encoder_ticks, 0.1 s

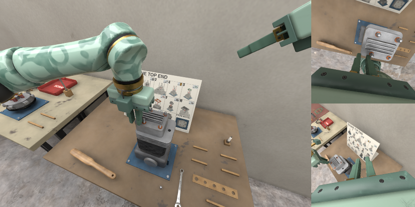R joints 129 67 -80 118 -104 87 -4, 493 -231 472, 59 40 -70, 57 -82 2, 15. L joints 108 25 -81 111 -122 122 26, 422 64 286, 1 0 -100, -33 -94 0, 15. Torso joints 265. Base. Head 0 41. Camera 181 1 567, 75 0 -66, 0 -100 0
3517,2810,1141,3385,860,3042,2003,15,3280,2328,1122,3309,663,3438,2343,15,265,0,0,2048,2049,2519

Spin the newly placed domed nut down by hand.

3515,2811,1140,3382,860,3039,1999,15,3284,2311,1113,3271,663,3433,2324,15,265,0,0,2049,2049,2519
